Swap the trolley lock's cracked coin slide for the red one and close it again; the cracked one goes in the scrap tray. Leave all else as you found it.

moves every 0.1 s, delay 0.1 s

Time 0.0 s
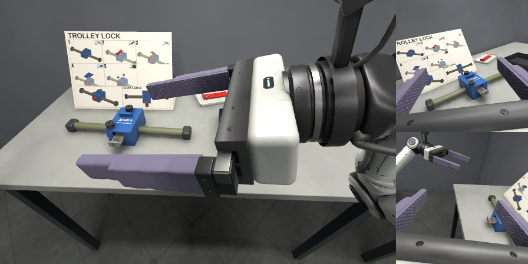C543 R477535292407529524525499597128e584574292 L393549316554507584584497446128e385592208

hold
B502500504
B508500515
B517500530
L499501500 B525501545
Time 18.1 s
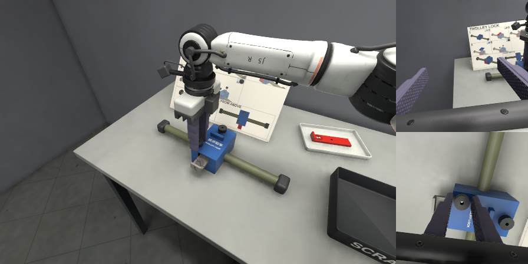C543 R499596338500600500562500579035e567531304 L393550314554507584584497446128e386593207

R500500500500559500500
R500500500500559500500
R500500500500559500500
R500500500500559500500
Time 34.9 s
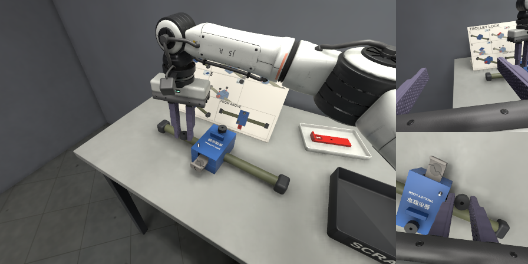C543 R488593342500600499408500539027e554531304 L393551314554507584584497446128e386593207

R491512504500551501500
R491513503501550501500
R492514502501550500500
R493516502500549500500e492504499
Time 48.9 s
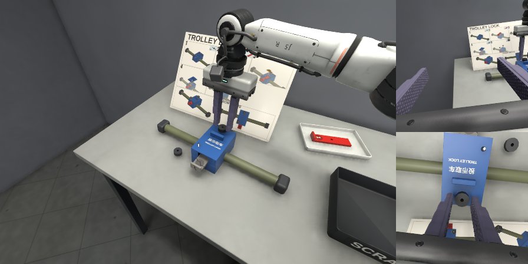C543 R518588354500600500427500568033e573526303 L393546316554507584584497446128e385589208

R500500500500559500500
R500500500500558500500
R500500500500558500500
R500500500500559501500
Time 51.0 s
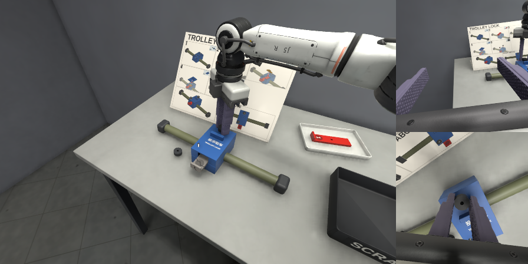C543 R518596353500600500535500406027e574528303 L393550314554507584584497446128e386593207

R500500500500453500500
R500500500500443500500
R500500500500442500500
R500500500500442500500
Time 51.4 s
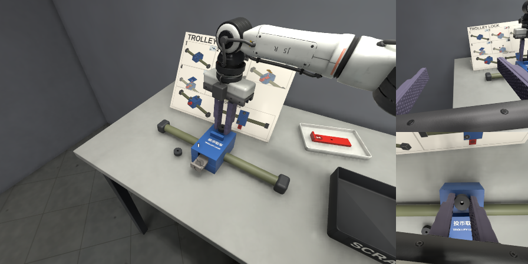C543 R518596353500600500580500440027e574529303 L393550314554507584584497446128e386593207

R500500500500441500500
R500500500500441500500
R500500500500441500500
R500500500500441500500
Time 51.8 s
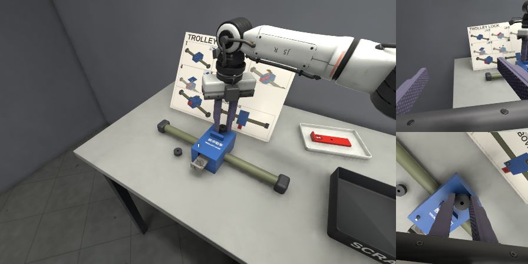C543 R518596353500600500597500524027e574530303 L393550314554507584584497446128e386593207

R500500500500442500500
R500500500500442500500
R500500500501441500500
R500500500501441500500
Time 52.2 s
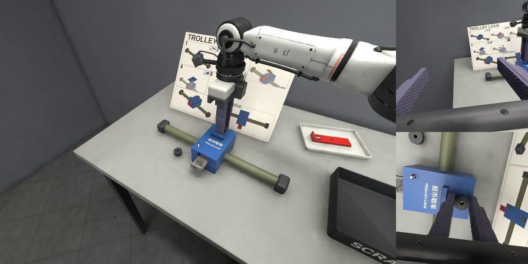C543 R518596353500600500543500590027e574532303 L393550314554507584584497446128e386593207

R500500500500441500500e501498499
R500500500500441500500
R500500500500441500500
R500500500500442500500
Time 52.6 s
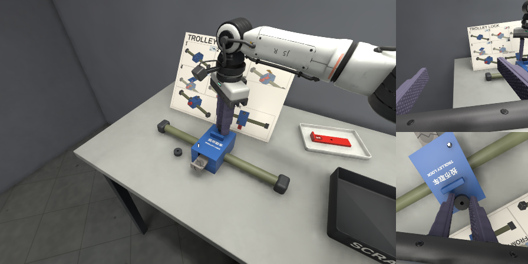C543 R518596353500600500457500590027e574532303 L393551314554507584584497446128e386593207

R500500500501442500500
R500500500501441500500
R500500500500445500510
R500500500500466500506
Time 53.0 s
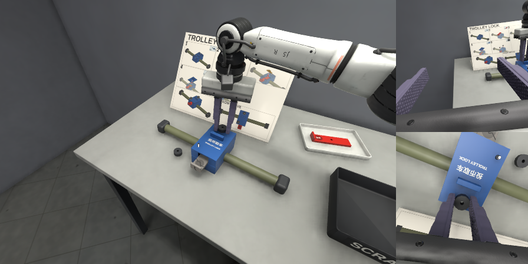C543 R518596353500600500403500524027e574532303 L393551314554507584584497446128e386593207

R500500500500488500500
hold
hold
hold
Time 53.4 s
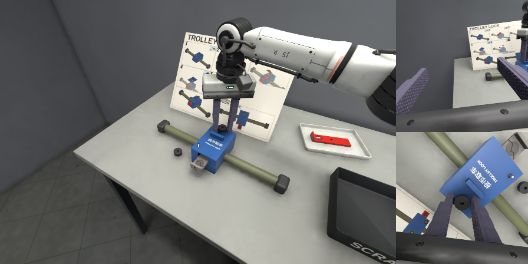C543 R518596353500600500400500494033e574533303 L393551314554507584584497446128e386593207

hold
hold
R500493500500524500500
R500487500500549500500
R500490500500558500500
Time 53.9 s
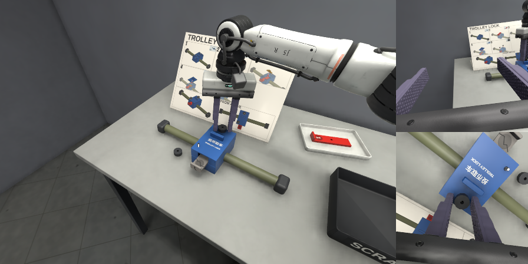C543 R518594353500600500402500519033e574532303 L393551314554507584584497446128e386593206

R500497500500559500500
R500500501500559500500
R500500500500558500500
R500500500500558500500e500495499
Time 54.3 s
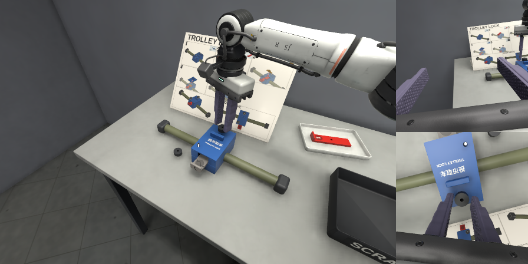C543 R518593353500600500452500588033e573531303 L393551314554507584584497446128e386593207

R500500500500559500500
R500500500500559500500
R500500500500558501500
R499500500500558501500
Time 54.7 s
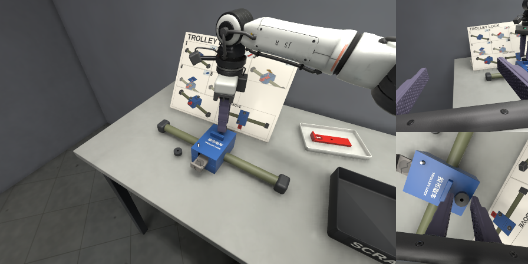C543 R518592353500600500538500593033e573529303 L393550314554507584584497446128e386593207

R500500500500558500500
R500500500500559500500
R500500500500559500500
R500500500500558500500
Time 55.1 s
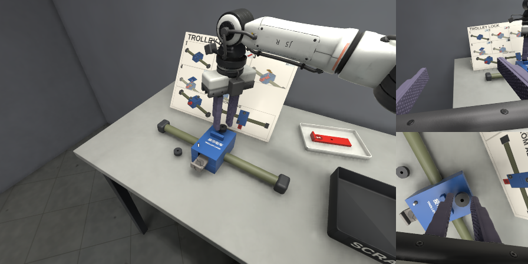C543 R518592353500600500595500530033e574528303 L393550314554507584584497446128e386593207

R500500500500558500500
R500500500500558500500
R500501500500559500500
R500507500500559500500e499497500
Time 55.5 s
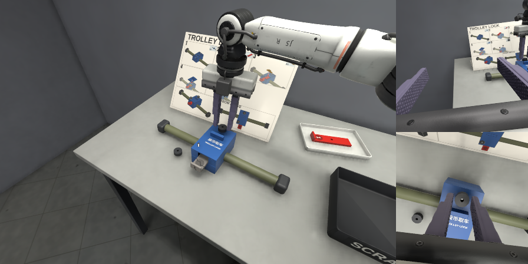C543 R518592353500600500584500446033e574527303 L393550314554507584584497446128e386593207

R500512500500555500490
R500509500500534500500
R500503500500512500500
hold
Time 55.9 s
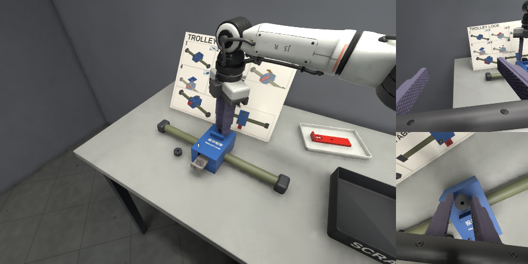C543 R518596353500600500535500406032e573527302 L393550314554507584584497446128e386593207

R500500500
hold
R500500500500496500494
R500500500500475500500
R500500500500453500500
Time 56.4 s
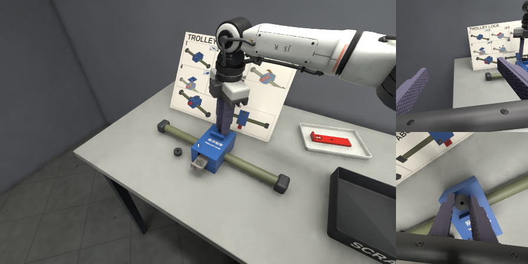C543 R518596353500600500537500407027e573527302 L393550314554507584584497446128e386593207

R500500500500444500500
R500500500500442500500
R500500500500441500500
R500500500500441499500
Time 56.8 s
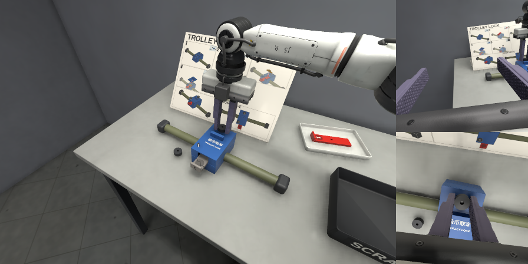C543 R518596353500600500591500460027e574529303 L393550314554507584584497446128e386593207

R500500500500442499500
R500500500500442500500
R500500500500441500500
R500500500500441500500
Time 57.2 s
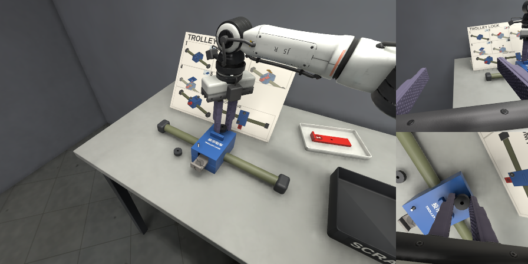C543 R518596353500600500589500545027e574530303 L393550314554507584584497446128e386593207

R500500500500441500500
R500500500500441500500
R500500500500441500500
R500500500500442500500
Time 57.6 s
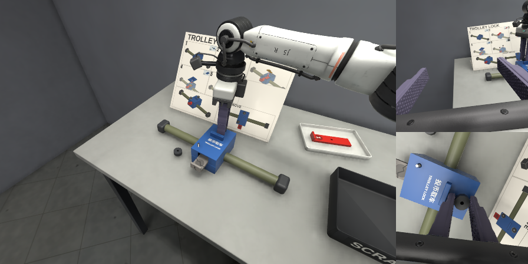C543 R518596353500600500521500598027e574531303 L393550314554507584584497446128e386593207

R500500500500442500500
R500500500501441500500
R500500500501441500500
R500500500500441500500
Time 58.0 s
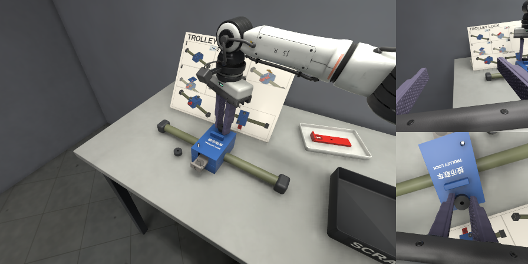C543 R518596353500600500438500579027e574532303 L393550314554507584584497446128e386593207

R500500500500441500500e499497500
R500500500501445500510
R500500500500466500506
R500500500500488500500
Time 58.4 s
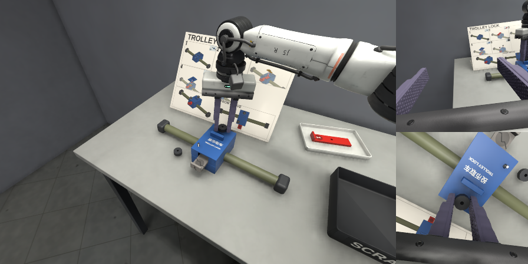C543 R518596353500600500400500504027e574532303 L393550314554507584584497446128e386593207

hold
hold
hold
hold
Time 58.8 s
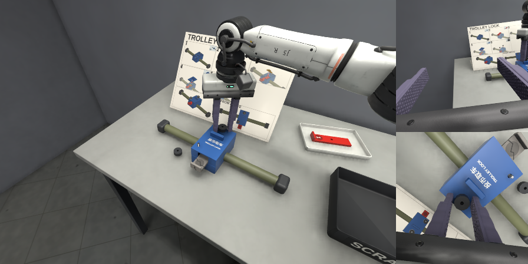C543 R518596353500600500400500493033e574532303 L393550314554507584584497446128e386593207

hold
R500493500500525500500
R500488500500550500500
R499491500500558500500
R500497500500558500500
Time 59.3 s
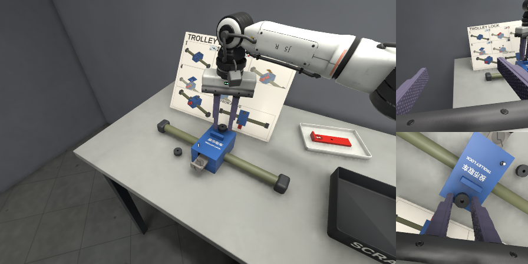C543 R518593353500600500404500530033e574530303 L393550314554507584584497446128e386593207

R500500500500558500500
R500500500500559500500
R500500500500559500500
R500500500500559501500
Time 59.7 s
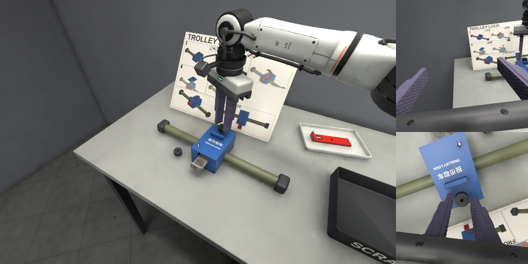C543 R518592353500600500462500593033e573529303 L393550314554507584584497446128e386593207

R500500500500558501500
R500500500500558500500
R500500500500559500500
R500500500500559500500
